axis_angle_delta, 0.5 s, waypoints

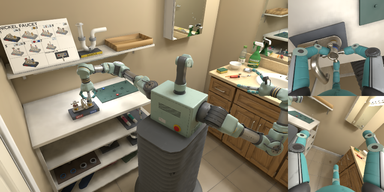R 398 -250 293, 29 95 -9, 95 -30 -4, 142, tips 0 -82 147, 71 41 147, -71 41 147. L -187 609 92, 1 -1 -100, 100 2 1, 37, tips 0 29 131, 23 -13 131, -22 -11 131. Base. Camera -793 -466 861, 63 56 -54, 66 -75 -1

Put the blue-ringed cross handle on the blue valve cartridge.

right position: 0.0 0.0 0.0
left position: 0.0 0.0 0.4; rotation: -0.90 0.00 0.44 0.4; gripper: 2.7; thumb: 0.0 0.1 0.0; index: -0.1 0.0 0.1; middle: 0.1 0.0 0.1
base: 0.0 0.0 0.0
